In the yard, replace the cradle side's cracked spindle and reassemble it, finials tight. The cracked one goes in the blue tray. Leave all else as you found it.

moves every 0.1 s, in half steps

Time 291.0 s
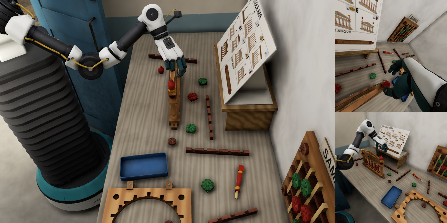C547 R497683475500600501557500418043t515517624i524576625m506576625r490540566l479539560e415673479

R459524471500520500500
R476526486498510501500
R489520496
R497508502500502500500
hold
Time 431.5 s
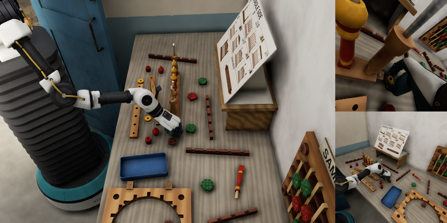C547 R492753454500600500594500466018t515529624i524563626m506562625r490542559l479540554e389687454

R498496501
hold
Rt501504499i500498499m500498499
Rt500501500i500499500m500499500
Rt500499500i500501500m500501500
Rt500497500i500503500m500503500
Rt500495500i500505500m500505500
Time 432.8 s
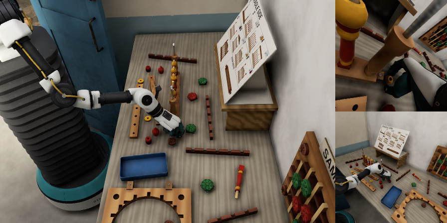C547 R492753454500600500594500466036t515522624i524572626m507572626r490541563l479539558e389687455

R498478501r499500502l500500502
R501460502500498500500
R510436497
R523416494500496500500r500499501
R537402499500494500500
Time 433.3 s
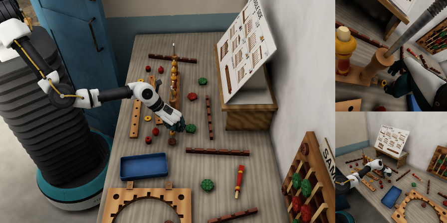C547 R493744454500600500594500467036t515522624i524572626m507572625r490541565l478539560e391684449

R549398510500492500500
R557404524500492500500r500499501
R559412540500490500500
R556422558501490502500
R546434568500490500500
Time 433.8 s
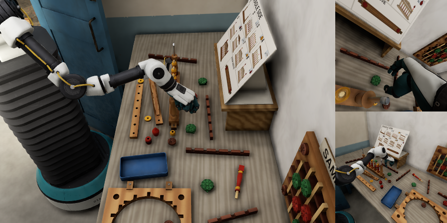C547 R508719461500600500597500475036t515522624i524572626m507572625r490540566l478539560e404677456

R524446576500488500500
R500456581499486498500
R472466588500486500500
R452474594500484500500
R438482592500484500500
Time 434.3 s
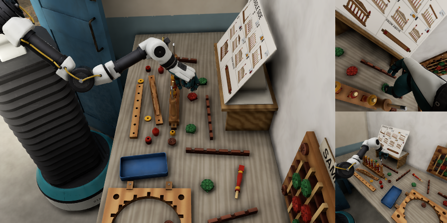C547 R507709483500600500599500487036t515522624i524572626m507572625r490540566l478539560e406680467

R435488582500486500500
R444494564500490500500
R456500547501492502500
R474510525
R489518511
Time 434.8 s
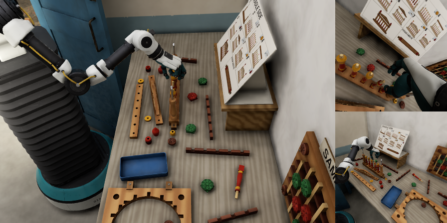C547 R495709497500600500600500496036t515522624i524572626m507572625r490540566l478539560e399687471

R495512504
R498504501
hold
hold
hold
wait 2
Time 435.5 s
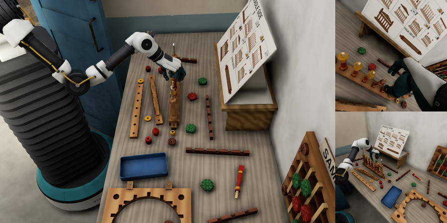C547 R495711498500600500600500496036t515522624i524572626m507572625r490540566l478539560e399688472

R496506501
R496516501
R497524502
R498522501
R498520501
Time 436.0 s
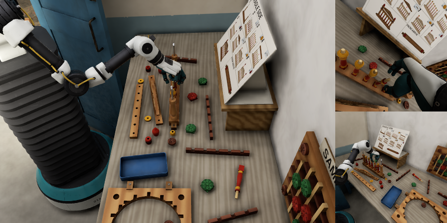C547 R494716498499600500600501496036t515522624i524572626m507572625r490540566l478539560e397689472

R498518501
R497510502
hold
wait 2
Rt500505500i500494500m500495500
hold
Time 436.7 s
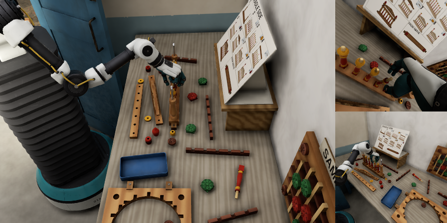C547 R494718498500600500600500496034t515522625i524572626m507572626r490540566l478539560e396689473

Rt500505500i500494500m500494500
Rt500505500i500494500m500494500
Rt500504500i500494500m500494500
Rt500504500i500494500m500494500
Rt500504500i499494500m500494500
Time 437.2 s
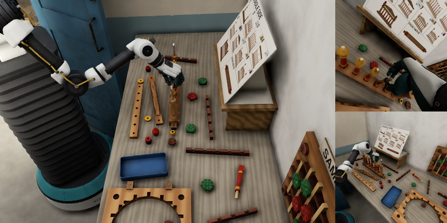C547 R494718498500600500600500496017t515530625i524561626m507562626r490540566l478539560e396689473

Rt500505500i499494500m500494500
Rt500505500i500494500m500494500
Rt500505500i500494500m500494500
Rt500505500i500494500m500494500
Rt500501499i500498499m500499499
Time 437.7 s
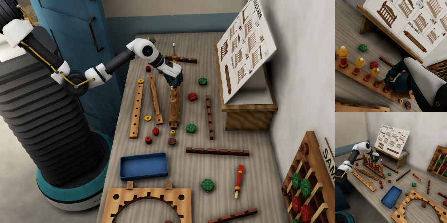C547 R494718498500600500600500496003t515535625i524554626m507554626r490540566l478539560e396689473

Rt500506498i499497498m499498498r500501499l501501499
Ri499497498r500500497l501501497
R497488500t500506498i500501499
R497472500i500502499r500500497
R498458501499498498500r500501498l500500498
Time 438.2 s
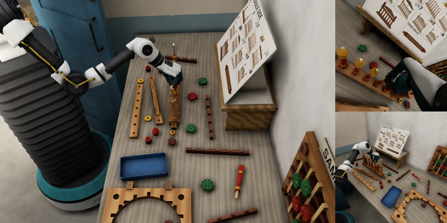C547 R494716498500600500600500496001t515536624i523551626m506554625r490540563l479539557e397689472

R498452501499494498500r500501498
R498460501498490497500
R499472498498484497500t501503499i500498499l500501499
R500484497496476495500
R500486497495470494500
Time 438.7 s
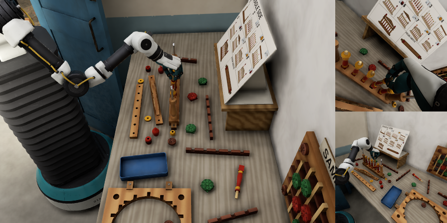C547 R495709497503600498600498508002t515537624i524553625m506554625r490541561l478540555e398687468

R502484496494466492500
R505482493494464492500
R507482489494464492500
R509482488494466492500
R511480489494464492500
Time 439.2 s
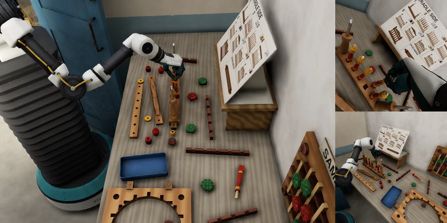C547 R497705495511599494592492538002t516537624i524553625m506554625r490541561l478540555e399683459

R513480487494464492500
R515478483495464491500
R518478481497466492500t500504499i499498500r500500499
R521476478495466494500
R526476477494464492500
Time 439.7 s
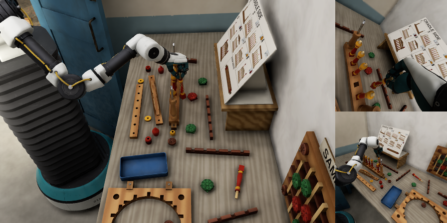C547 R503701490519598494575490566002t515537624i524553625m506554625r490541561l478540555e403675451

R527474476494466492500
R527474476494470492500
R524476479495474494500
R516482485498480494500
R508488491499488496500
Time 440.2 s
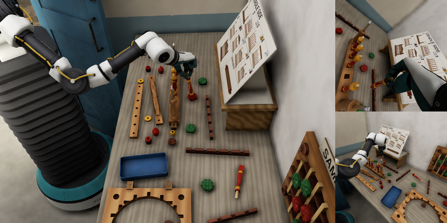C547 R510696485526596496555489583002t515537624i524553625m506554625r490541560l478541555e409667450

hold
R497494500
hold
hold
hold
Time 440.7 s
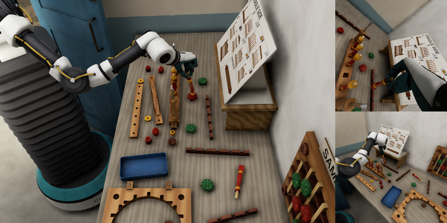C547 R510695484527596496553488584002t515537624i524553625m506554625r490541560l478541555e409667450

B497496496
B492491488
B486484480
B481479473
B477475468
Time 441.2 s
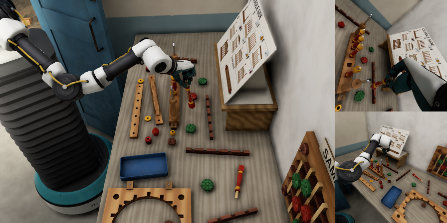C547 R507695467527596494558489581002t515537624i524553625m506554625r490541560l478541555e404666436

B474473465
B474473465
B476474466
B479477470
B484482477
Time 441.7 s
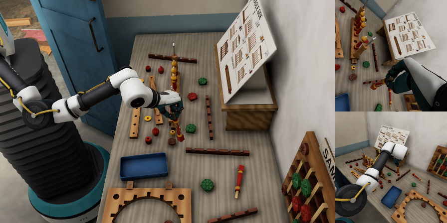C547 R494695425526596492567488573002t515537624i524553625m506554625r490541560l478541555e389667409

B489487484
B495494492
hold
R502498506498500501500
hold
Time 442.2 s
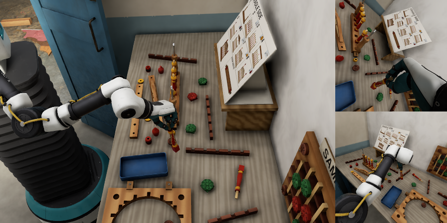C547 R490695416526596490569488571002t515537624i524553625m506554625r490541560l478541555e385667403

hold
hold
hold
hold
hold
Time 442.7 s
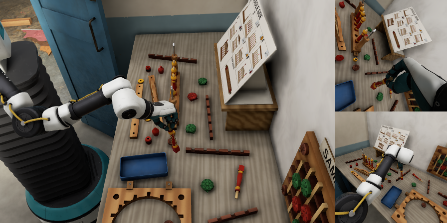C547 R491695416526596490569489571002t515537624i524553625m506554625r490541560l478541555e385667403

hold
hold
R494494499499494498500
R492490499499488498500
R486486498498480497500
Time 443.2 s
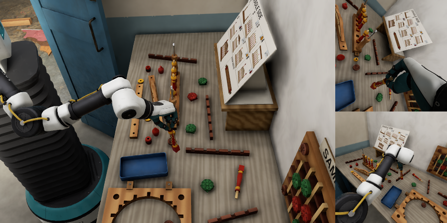C547 R490695416527596491566489574002t515537624i524553625m506554625r490541560l478541555e385666402

R483484498495472497500
R476486496493468495500
R471490495493464495500
R461500492493464495500
R454510490492462493500
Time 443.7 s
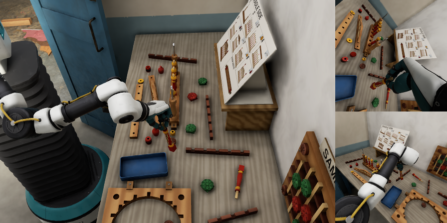C547 R484693414533594494542491590002t515537624i524553625m506554625r490541560l478541555e382660395

R449524489492464493500
R449534489492464493500
R450546491492464493500
R455556492491464492500
R465560494492466493500
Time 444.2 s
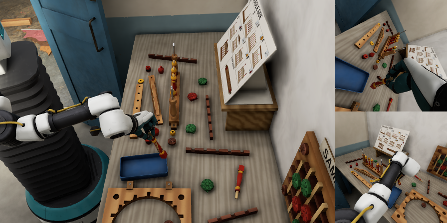C547 R473704411541591499511496599002t515537624i524553625m506554625r490541560l478541555e374655387

R472562497493470495500
R482564499496480498500
R487568500497488500500
R494554502
R495540504t500503499
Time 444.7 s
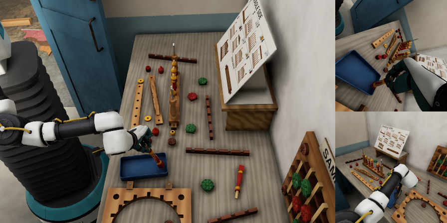C547 R468721411543590503494499600002t515537624i524553625m506554625r490541560l478541555e374664392

R484528502
R470524501
R459522499499500498500
R455528497
R455532497
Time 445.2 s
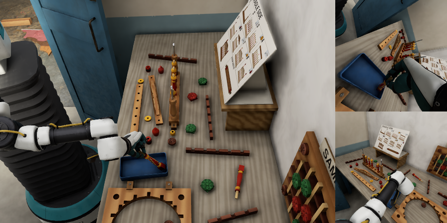C547 R461729410544590502494500600002t515536624i524553626m506554625r490541560l478541555e368663388

R459534499
R463536501
R466540502
R470544501
R474546500
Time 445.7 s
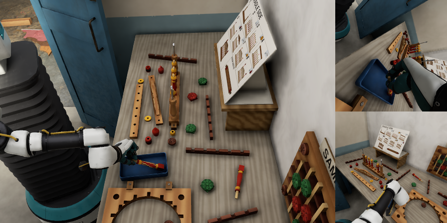C547 R452739410544590503494500600003t515535624i524554626m506554625r490541560l478541555e362664386

R480544500
R484542502
R490534503m501500500
R492528503
R496514501
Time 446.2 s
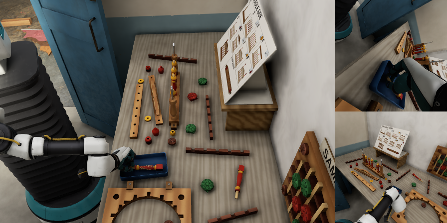C547 R449750410544590503494500600005t515534624i524555626m506554625r490541560l478541555e360671390

hold
R500496503
hold
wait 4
R500498503t502506499i499495498
hold
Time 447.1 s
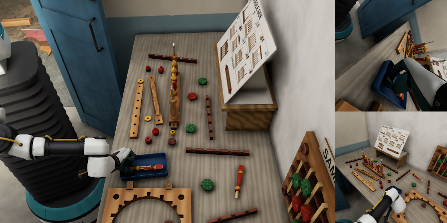C547 R449751410544590503494500600005t515534624i524555626m507554625r490541560l478541555e360671390

hold
hold
Rt500503499i499498499
Rt499500500i500499500m500499500
Rt500498500i500502500m500502500
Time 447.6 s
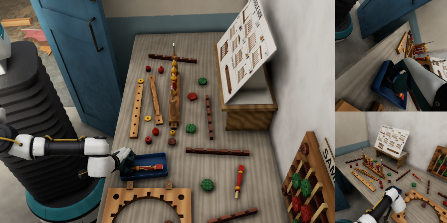C547 R449751410544590503494500600006t516533625i524555626m507554625r490541560l478541555e360671390

Rt500496500i500504500m500505500
Rt500493500i500512500m500511500r500500501l500500501
Ri500512499m500509500r500500502l500500502
Rt500499500i500510499r500499503
Rr500499503
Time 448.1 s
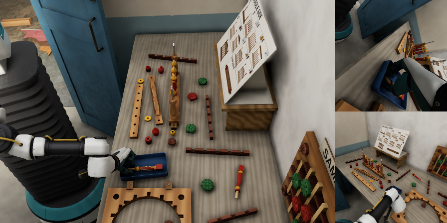C547 R449751410543590503494500600024t515527625i524567625m507564625r490541562l478540556e360671390

R498488501i500499500r500499503l500500502
R496472501i500496501m500500501r500500502
R493454501r500500502
R492442499500502500500l501499501
R496444498504506502500
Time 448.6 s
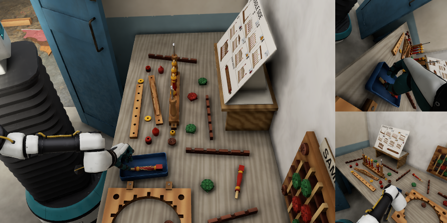C547 R447742409543590502495500600020t516529625i524564626m507564626r490540566l478540559e359663384

R502456493507512502500
R511464481511520504500l500499501
R518468468512528506500
R524472453512532506500
R530480438511534504500
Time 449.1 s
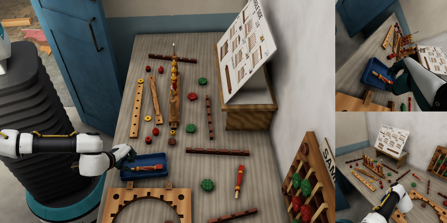C547 R452734401540592502517491598020t516529625i524564626m507564626r490540566l478539560e361653379

R536486426511538501500
R535492419508538501500
R531494417507538502500
R529492417508538504500
R525490422508536504500
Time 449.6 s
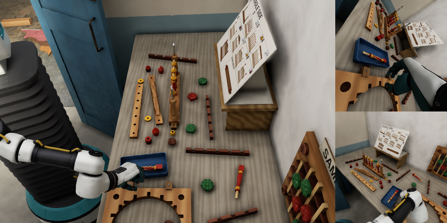C547 R460733381538593497546484587020t516529625i524564626m507564626r490540566l478539560e365655382

R520490431508532504500
R515490445505528503500
R510490461502520503500
R503492478501512502500
R499494493501506502500
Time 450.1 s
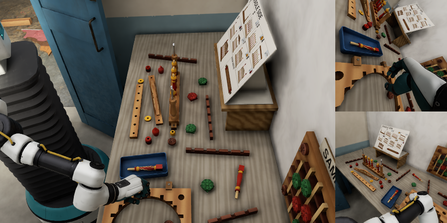C547 R464732367534594495564481574020t516529625i524564626m507564626r490540566l478539560e370657385

hold
hold
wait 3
R495492504
hold
hold
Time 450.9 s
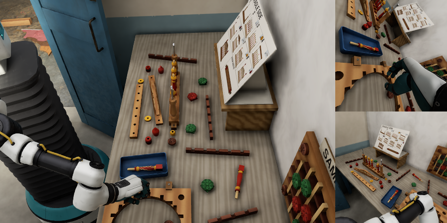C547 R464731367533594494565482574020t516529625i524564626m507564626r490540566l478539560e370656385

R497496505
hold
hold
hold
B500497503
B499493508
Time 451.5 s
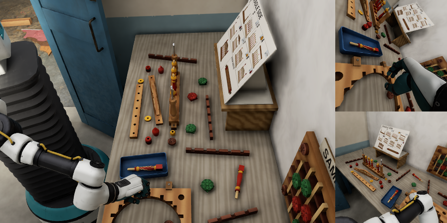C547 R465731368533594494564482574020t516529625i524564626m507564626r490540566l478539560e370657385

B498488514
B498482520
B498477525
B498473530
B497469535
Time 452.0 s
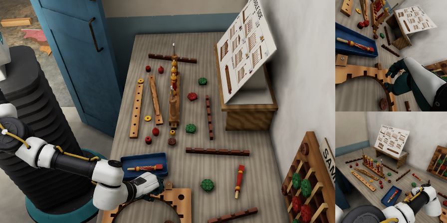C547 R478731370534594498558481580020t516529625i524564626m507564626r490540566l478539560e382657380

B497465539
B497462542
B497461544
B497459546
B497456549
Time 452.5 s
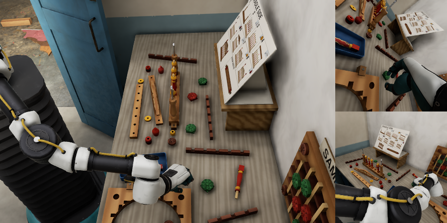C547 R503731378534594503544481588020t516529625i524564626m507564626r490540566l478539560e405657372

B497456549
B496457549
B496458547
B497459545
B497461544
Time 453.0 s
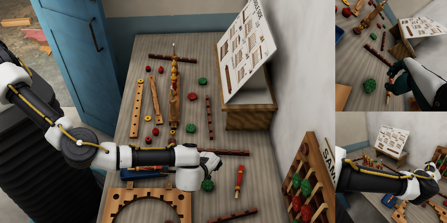C547 R528731391533594509527481594020t516529625i524564626m507564626r490540566l478539560e433656368

B497464541
B497467537
B498471532
B498475528
B498480523
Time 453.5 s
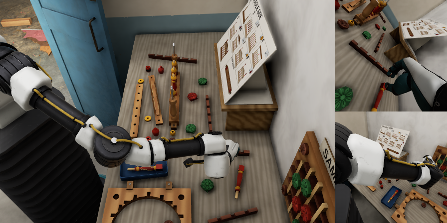C547 R544732403531594513516482597020t516529625i524564626m507564626r490540566l478539560e453656368

B498485517
B499489512
B499495506
hold
hold
